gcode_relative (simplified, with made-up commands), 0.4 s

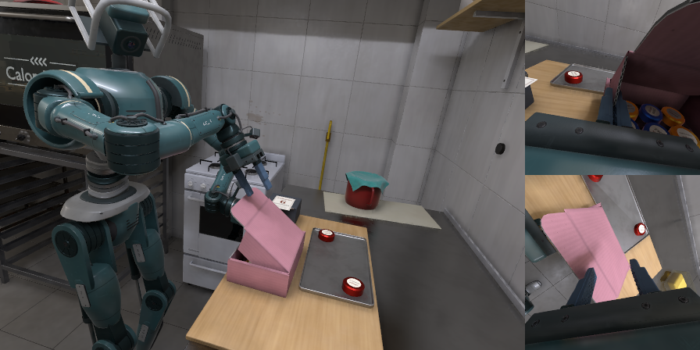R 488 -45 243, 55 4 -83, 81 -27 52, 56. L 516 74 99, 100 -5 -9, -5 -100 -1, 2. Base. Camera 672 -794 529, -22 93 -31, 96 26 10

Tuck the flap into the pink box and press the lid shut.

T1 G91 G1 X4.8 Y34.0 Z-1.5 A-9.3 B5.0 C7.9 S56.0
T2 G91 G1 X0.0 Y0.0 Z0.0 A0.0 B0.0 C0.0 S3.5
